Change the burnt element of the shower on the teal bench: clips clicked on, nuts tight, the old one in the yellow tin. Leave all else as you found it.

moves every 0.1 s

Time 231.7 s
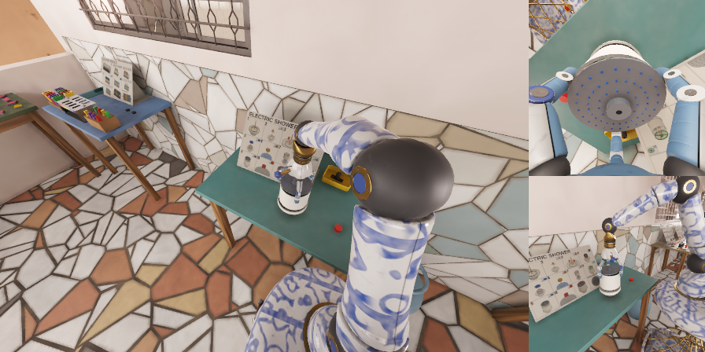C549 R530639362501600503506497600115t500433647i557532647m444531647e537542287

Rt498518501i480487501
Rt498518501
Rt498518501
Rt498519501
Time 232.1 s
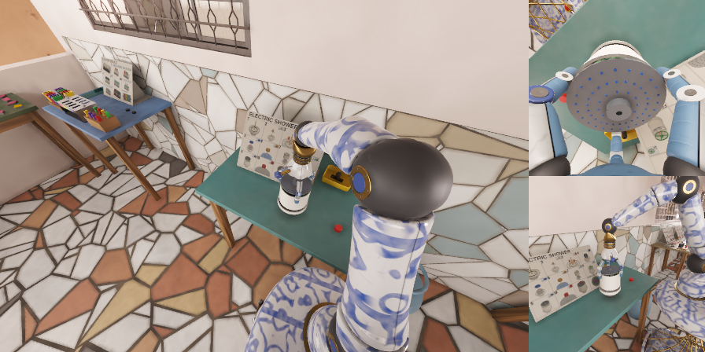C549 R530639362501600503506497600115t500433647i557532647m444531647e537542287

Rt498519501
R500499501t498519501
R501497501t498519501
R501494501t498519501
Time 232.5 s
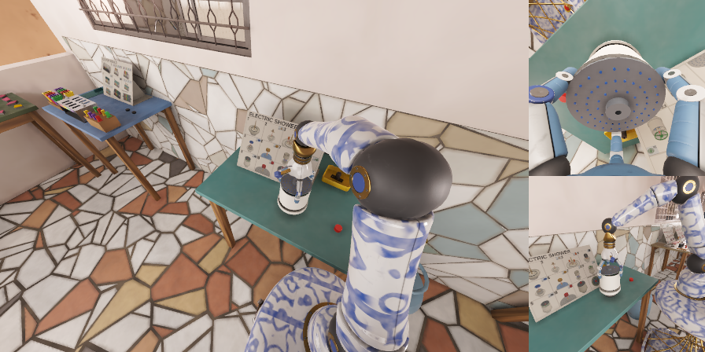C549 R530639362501600502506497600115t500433647i557532647m444531647e537542287

R500495499t498518501
Rt498518501
R499501499t498519501
R500502499t498519501
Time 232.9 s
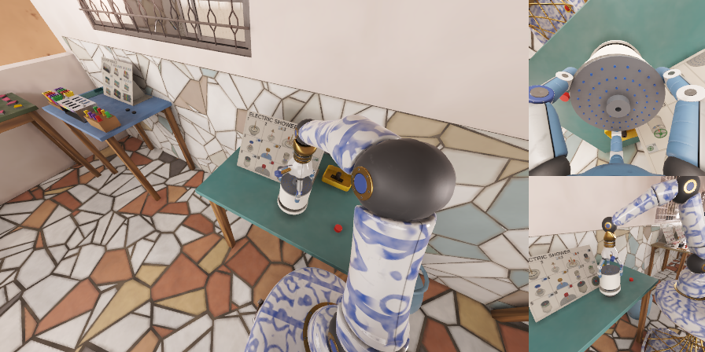C549 R530638362501600503506497600115t500433647i557532647m444531647e537541287

R500503499t498519501
R500503500t498519501
Rt498519501
Rt498519501
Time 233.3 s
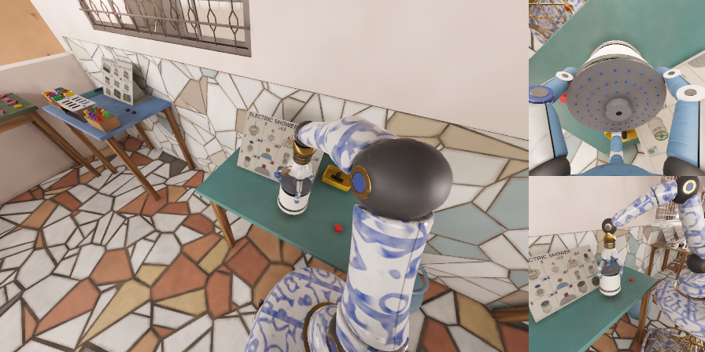C549 R530639362501600502506497600115t500433647i557532647m444531647e537542287

Rt498519501
Rt498519501i480488501m523484500
Rt498519501
Rt498519501
R501499501t498519501
R501497501t498519501
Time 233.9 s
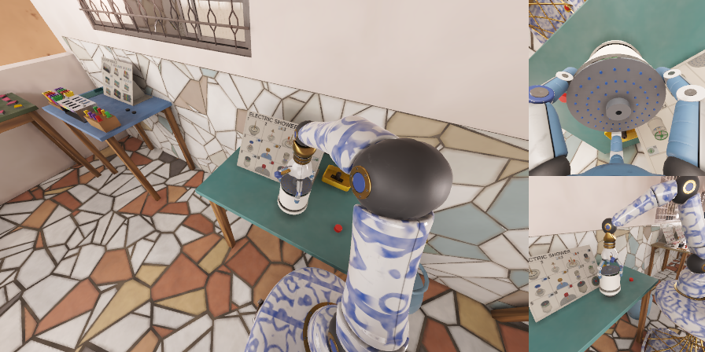C549 R530639362501600503506497600115t500433647i557532647m444531647e537542287

R500495501t498519501
R500495499t498519501
R500498498t498519501
R500501499t498519501
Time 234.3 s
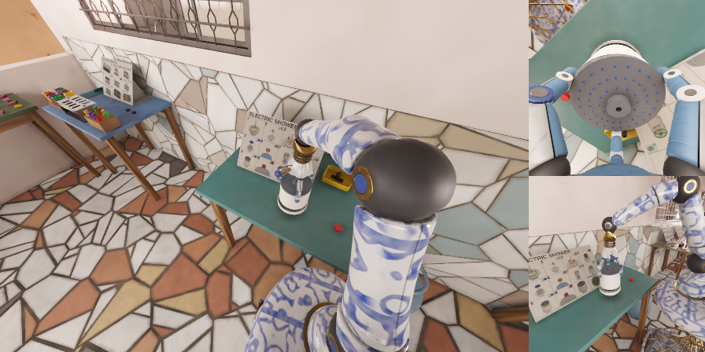C549 R530638362501600503506497600115t500433647i557532647m444531647e537541287

R499502500t498519501i481488501
R500503500t498519501
R500502499t498519501
R500501499t498519501m523483499
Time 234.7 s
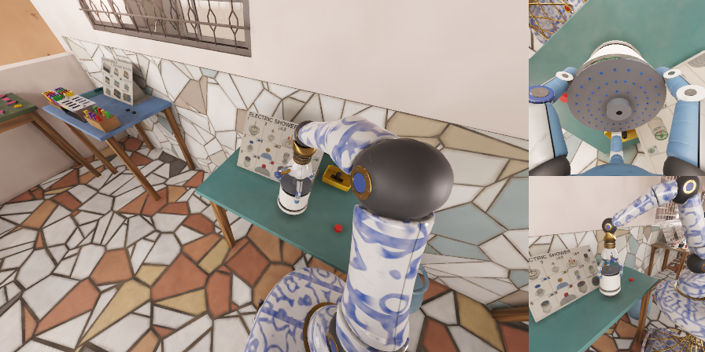C549 R530639362501600503506497600115t500433647i557532647m444532647e537542287

R500500500t498519501
Rt498519501
Rt498519501
Rt498519501
Rt498519501
R501499501t498519501
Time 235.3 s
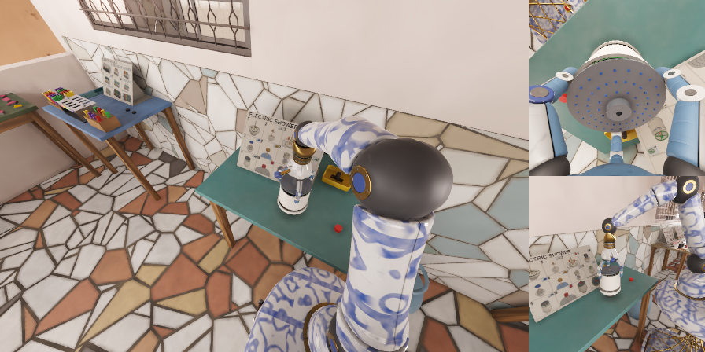C549 R530639362501600503506497600115t500433647i557532647m444531647e537542287

R501496501t498519501i481489500
R500494501t498519501
R499495499t498518501
Rt498518501
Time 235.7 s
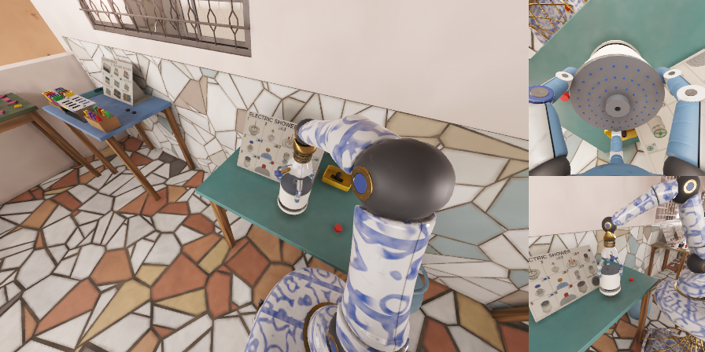C549 R530638362501600503506497600115t500433647i557532647m444531647e537541287

R500501499t498519501
R500503499t498519501
R500503499t498518501m523484500
R500502500t498519501m522484500
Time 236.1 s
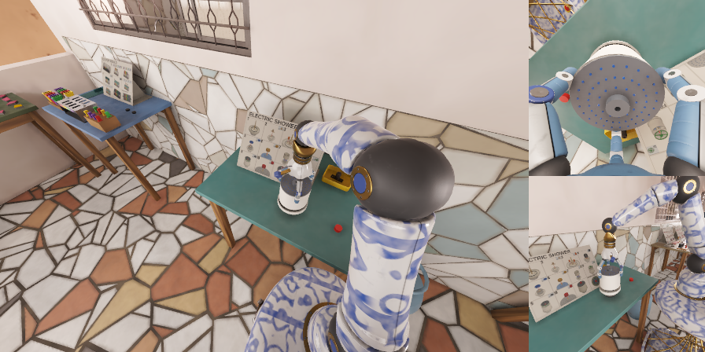C549 R530639362501600503506497600115t500433647i557532647m444531647e537541287

Rt498519501
Rt498519501m523484499
Rt498519501
Rt498519501
R500500500t498519501
R500502500t498519501
R500505500t498519501
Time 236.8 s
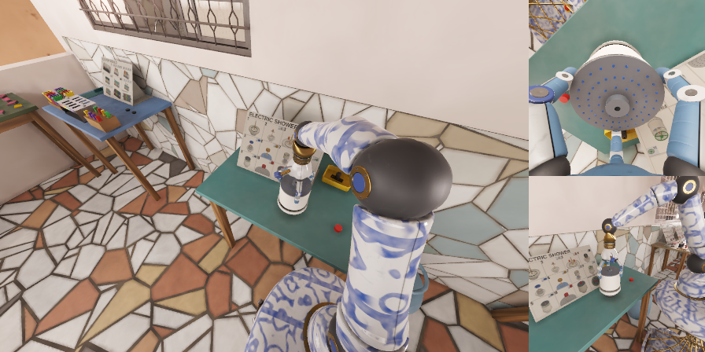C549 R530640362501600503506497600115t500433647i557532647m444531647e537542287

R500506500t498519501
R500505500t498519501
R500505499t498519501
R500506499t498519501
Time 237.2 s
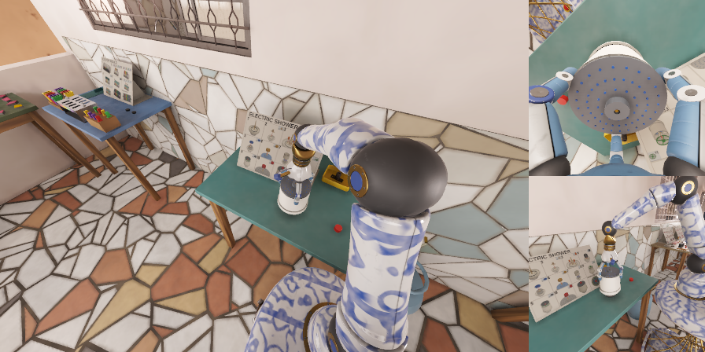C549 R530642362501600503506497600115t500433647i557532647m444531647e536542288

R500506500t498519501i482488501
R500505500t498519501m522484500
R500503500t498519501m523483499
Rt498519501
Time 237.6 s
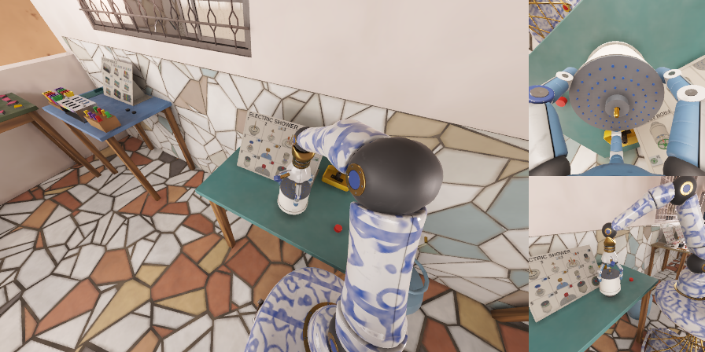C549 R530644362501600502506498600115t500433647i557532647m444531647e536543289

Rt498519501
Rt498519501
R500502499t499515501i486491501m517488500
Rt499505501i495497501m506496501
Rt500499500i501500500m499500500
Rt500498500i501500500m499500500
Rt500498500i501500500m499500500
Rt500498500i502501500m498501500
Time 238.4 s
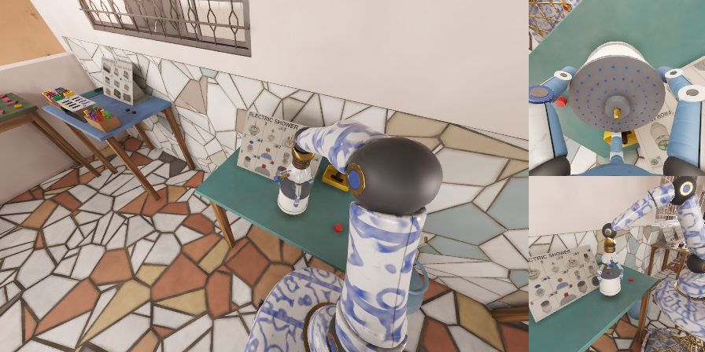C549 R530645362501600502506497600120t500431647i559534647m442533647e536543289

Rt500495500i505503501m495503501
Rt500494500i506504500m493504500
Rt500496500i503502500m496503500
hold
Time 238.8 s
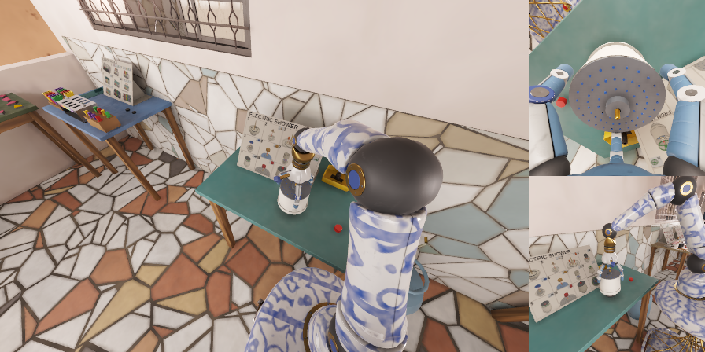C549 R530645362501600503506497600133t500425647i565537647m436536647e536543289

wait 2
R500499500
hold
R501498500
R501494500
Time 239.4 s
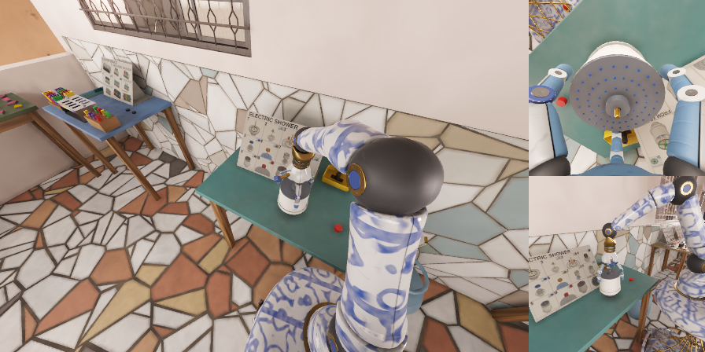C549 R530644362501600503506497600133t500425647i564537647m436537647e536543289

R500489500
R500483500
R500479500
R500481500
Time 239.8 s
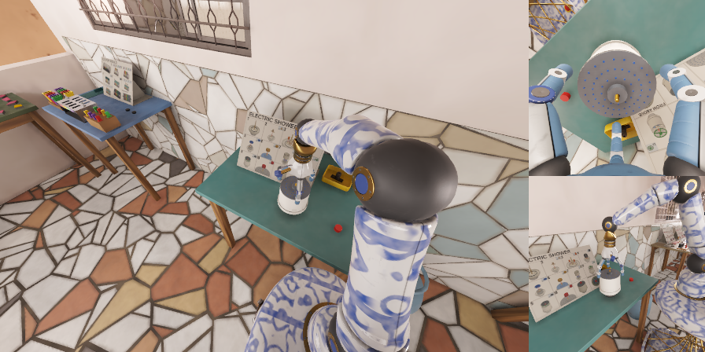C549 R530637362500600503506497600133t500425647i564537647m436537647e537541286

R500486500
R500492500
hold
hold
hold
